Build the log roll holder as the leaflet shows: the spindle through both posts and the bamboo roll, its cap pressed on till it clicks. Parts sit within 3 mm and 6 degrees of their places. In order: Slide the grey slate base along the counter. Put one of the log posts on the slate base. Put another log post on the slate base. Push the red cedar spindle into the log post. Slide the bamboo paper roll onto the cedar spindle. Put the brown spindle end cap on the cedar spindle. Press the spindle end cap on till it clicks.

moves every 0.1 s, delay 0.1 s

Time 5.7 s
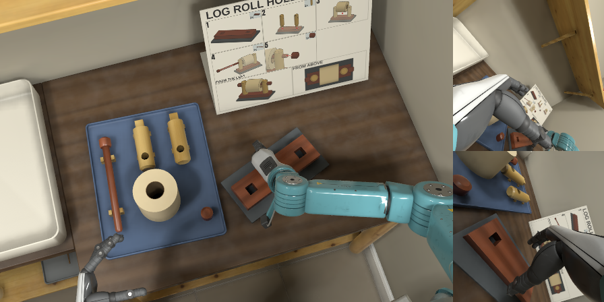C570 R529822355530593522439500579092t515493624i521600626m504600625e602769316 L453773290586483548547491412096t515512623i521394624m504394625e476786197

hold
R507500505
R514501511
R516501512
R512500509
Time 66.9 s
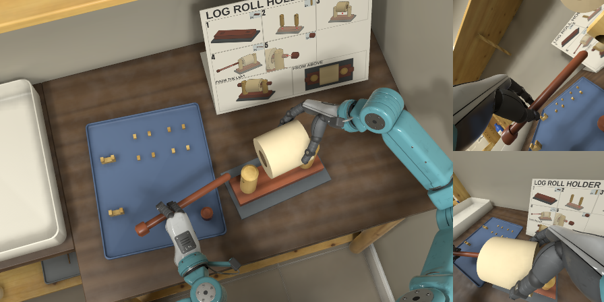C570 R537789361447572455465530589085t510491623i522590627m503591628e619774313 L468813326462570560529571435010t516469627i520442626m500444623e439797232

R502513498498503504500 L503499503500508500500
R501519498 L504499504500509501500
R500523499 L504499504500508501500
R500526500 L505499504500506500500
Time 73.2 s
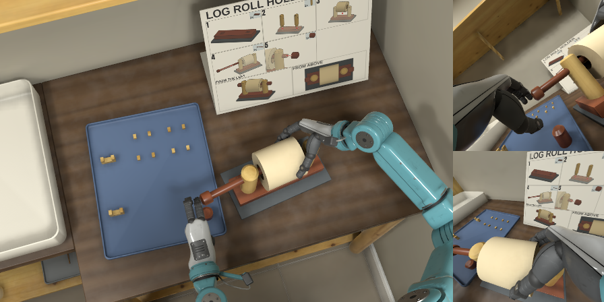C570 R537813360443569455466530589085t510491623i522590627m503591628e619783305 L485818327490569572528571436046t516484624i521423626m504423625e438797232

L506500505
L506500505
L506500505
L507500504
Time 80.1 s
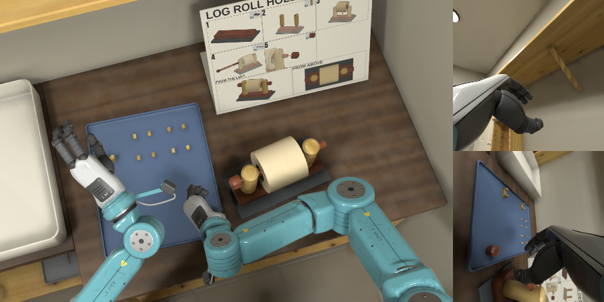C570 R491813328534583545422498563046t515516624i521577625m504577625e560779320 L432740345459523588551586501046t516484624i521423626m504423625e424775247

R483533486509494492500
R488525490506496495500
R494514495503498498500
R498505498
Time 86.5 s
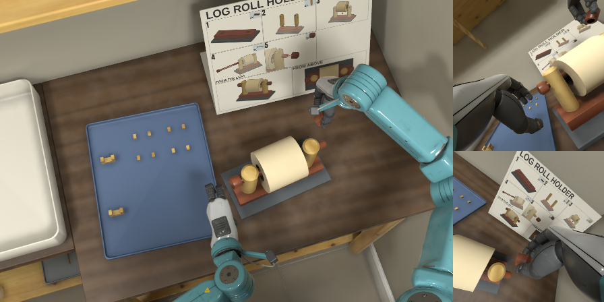C570 R556793375492592461482537591023t517527625i520565626m504564625e615761323 L500817333499584554535550421046t516484624i521423626m504423625e450796244

R520522493479501519500
R519521497483502522500
R518522500487504524500
R517525503490505522500
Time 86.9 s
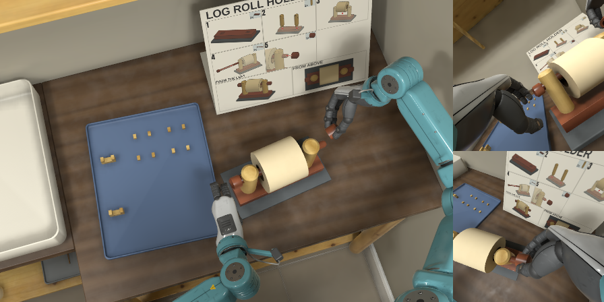C570 R563801372468574441471551581023t517527625i520565626m504564625e619764319 L501817334498585553536550421046t516484624i521423626m504423625e450795246

R514526505494506519500
R505525502497504512500
R498521499499502505500
R496512498
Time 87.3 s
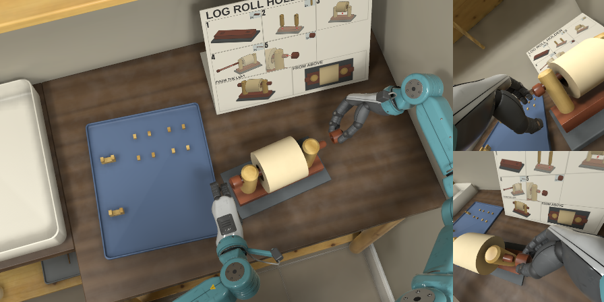C570 R566811373448559439464550579023t517527625i520565626m504564625e621770314 L501817334499585553536550421046t516484624i521423626m504423625e450795246

R499505499
hold
hold
hold
R497499498498499503500 L503499502
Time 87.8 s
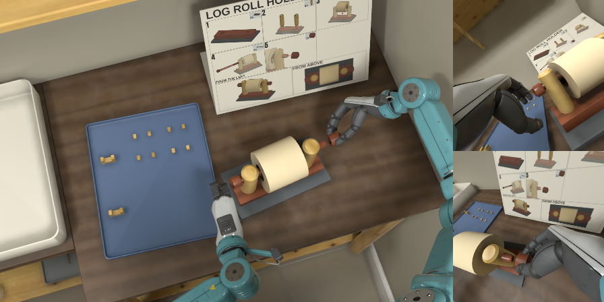C570 R566813373448559439464550579023t517527625i520565626m504564625e620772314 L501817334498585553536550421046t516484624i521423626m504423625e450795246

R495498497497498506500 L505499504
R493499496498498505500 L504499503
R492500496
R492500496
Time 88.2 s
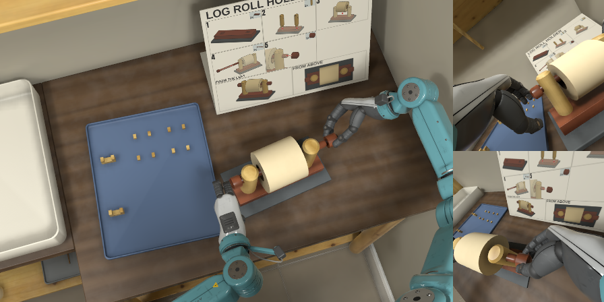C570 R563812371446554436459550577023t517527625i520565626m504564625e619773314 L502816335498585553536550421046t516484624i521423626m504423625e452795247

R492500496
R491500496
R492500496499500501500
R495500497
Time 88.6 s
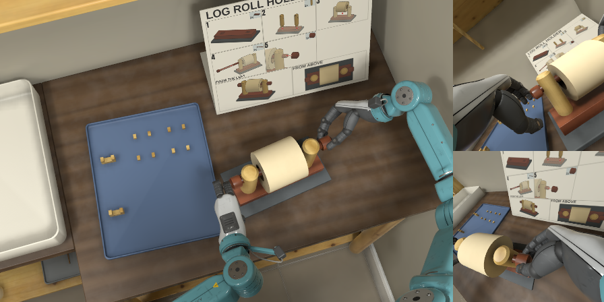C570 R559812370446554436459550577023t517527625i520565626m504564625e619774313 L502816335498585553536550421046t516484624i521423626m504423625e452795247

hold
hold
hold
hold
Rt499502499i500499499m500499500
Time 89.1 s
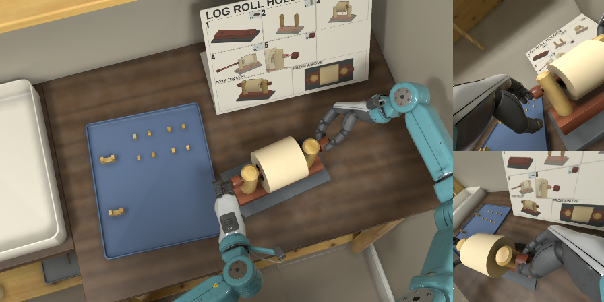C570 R559812369445553436459550576023t517527625i520565626m504564625e619774313 L502816335498585553536550421046t516484624i521423626m504423625e452795247

Rt500501500i500499500m500499500
Rt500499500i500501500m500501500
Rt500499500i500501500m500501500
Rt500499500i500502500m500502500
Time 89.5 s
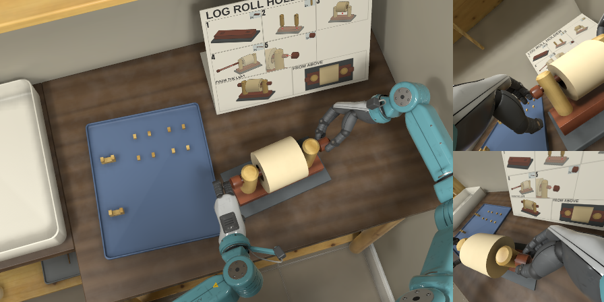C570 R559812369445553436459550576026t517525626i520566626m504565625e619774313 L502816335498585553536550421046t516484624i521423626m504423625e452795247

R502500501t500498500i500503500m500503500
R511500505501499499500t500493499i500508500m500508500
R519499509501499497500t499491499i500511500m500512500
R515499507503496492500t499493499i500508499m500508500
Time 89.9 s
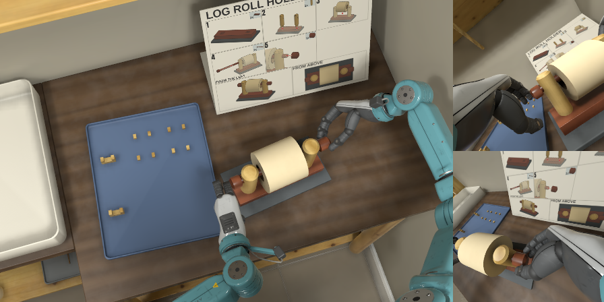C570 R563812371447555436459550576039t516519625i520573626m504573626e619773314 L502816335498585553536550421046t516484624i521423626m504423625e452795247

R505499504505493487500
R500498501506491484500
R499498500506491484500t499500500i501500500
R499498501506491484500
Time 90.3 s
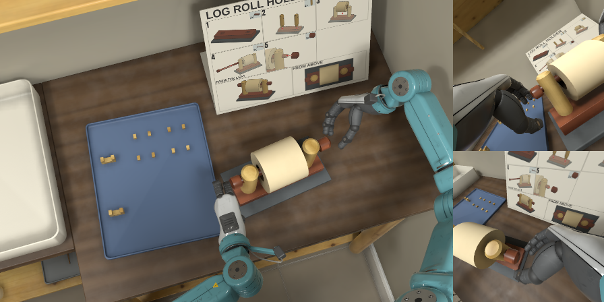C570 R565812372468569435461553576047t516516625i521577625m504577626e617769318 L502816335498585553536550421046t516484624i521423626m504423625e452795247

R498499500506491484500
R498499500506491483500
R498498499506491484500
R501495494505493487500
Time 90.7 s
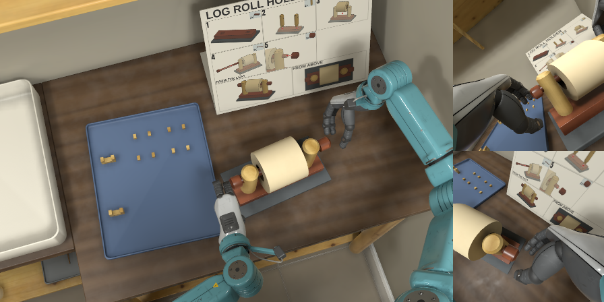C570 R565812372491578439464555575047t515516625i521577625m504577626e615767320 L502816335498585553536550421046t516484624i521423626m504423625e452795247

R504492488503495491500e509492499
R505491486
R503492486500499499500
R501495491
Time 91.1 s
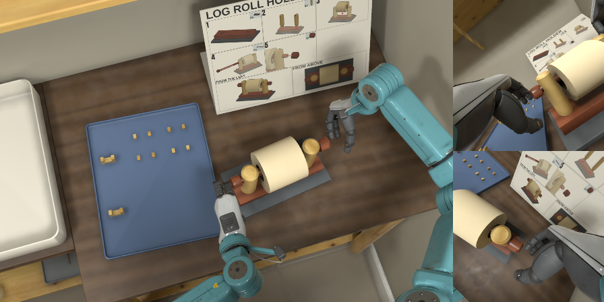C570 R567809367504581442466556576047t515516625i521577625m504577626e617764320 L502816335499585553536550421046t516484624i521423626m504423625e452795247

hold
hold
hold
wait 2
R498501499 L501500501
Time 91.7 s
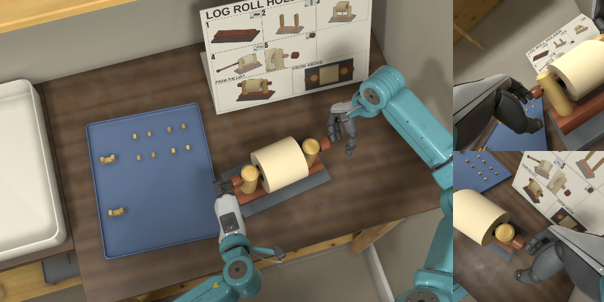C570 R567808366504581442466556575047t515516625i521577625m504577626e619764320 L502816335498585553536550421046t516484624i521423626m504423625e452795247

R496501499
R496501499 L502500502
R497501498 L503500502
R496501498 L504499502i500500499
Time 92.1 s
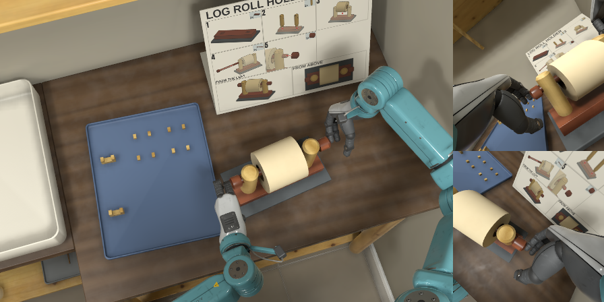C570 R566808366504581442466556575046t515516625i521577625m504577626e618764320 L502816335498585553536550421046t516484624i521423626m504423625e452795247

R495500498 L505499501
R494500497 L505500501
Ri502502501 L506500501
R495501497 L506499501
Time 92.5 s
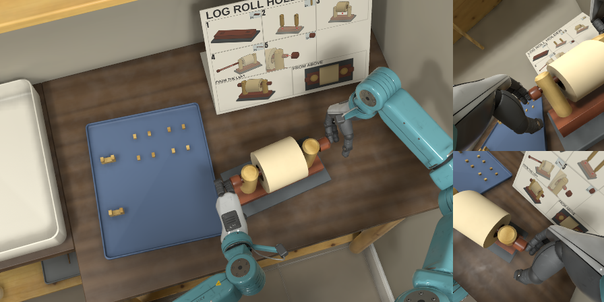C570 R565808365504581442467556576046t515516625i519576625m504577626e618764320 L503817336498585553536550422046t516484624i519423625m504423625e454795248

R495501498 L506499501
R495501498i503502500 Li503500501
Li504500501
R497501498i503503500 L504499500i505501501
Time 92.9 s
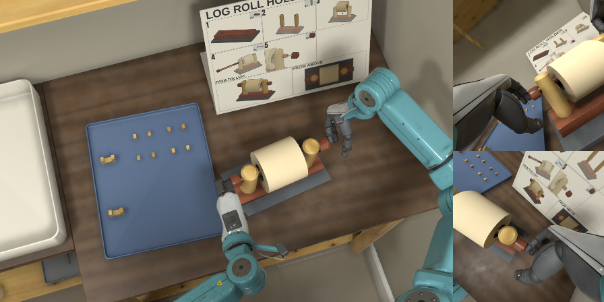C570 R565808365504581442467556576046t515516625i519576626m504577626e618764320 L503817336497585553537550422046t516484624i518422625m504423625e454795248

R500501500i504503500 L501499499
R502501501 L500499498
R502500501i504503501 L499500498i504501500
R501500500 L499500499
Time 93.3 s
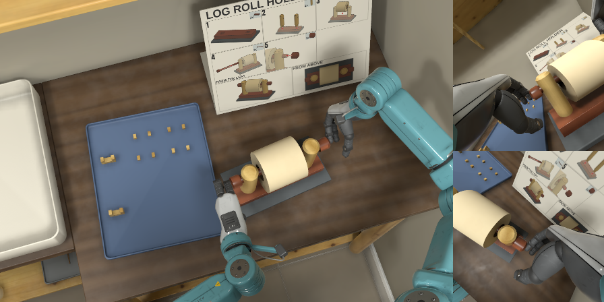C570 R566808365504581442466556576046t515516625i521577625m504577626e618764320 L502816335498585553537550422046t516484624i521423626m504423625e453796247

Li502500500
R500501500i501502500
hold
Ri500502500 Li500499500
hold
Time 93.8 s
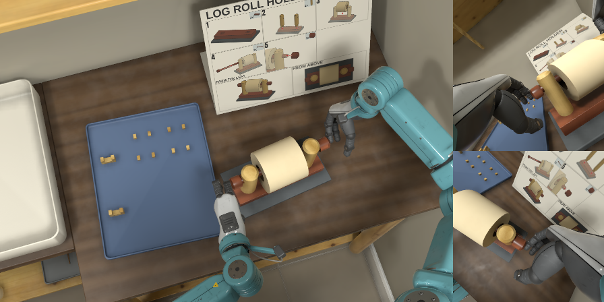C570 R567808366504581442466556576047t515516625i523578626m504577626e618764320 L502816335498585553536550421046t516484624i523424626m504423625e452796247

Ri499501500
Li499499500
R500499501 L500498499
R503491508 L497490493i499499500
R506481515 L493481486i499499500e488497497
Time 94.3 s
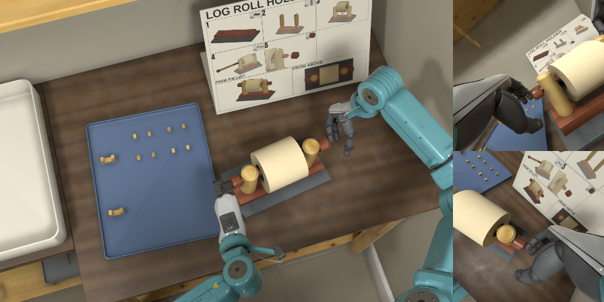C570 R567807367504581441465556575047t515516625i522579626m504577626e618763320 L502814334499585553536550421046t516484624i522423626m504423625e451796246

R508472518i499499500 L491472483i499500500e486495498
R508465517 L492465484e488494501
R506460515 L493460487e492492506
R505460512 L495459490e495491509
